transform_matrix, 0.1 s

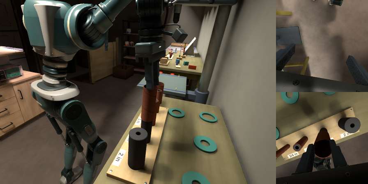R -5 -583 247, 2 -14 -99, -99 -14 0, 32. L 334 55 241, 0 0 -100, 0 100 0, 110. Base. Camera -367 -781 408, 74 52 -43, 59 -80 6
right matrix: 0.141 -0.990 0.017 -0.005 -0.980 -0.142 -0.141 -0.583 0.142 0.003 -0.990 0.247; gripper: 0.032
left matrix: -1.000 -0.001 0.000 0.334 -0.001 1.000 -0.001 0.055 0.000 -0.001 -1.000 0.241; gripper: 0.110
base: 0.000 0.000 0.000

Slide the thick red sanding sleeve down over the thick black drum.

right matrix: 0.142 -0.990 0.020 -0.005 -0.980 -0.143 -0.140 -0.584 0.142 0.001 -0.990 0.214
left matrix: -1.000 -0.001 0.000 0.334 -0.001 1.000 0.000 0.054 0.000 0.000 -1.000 0.241
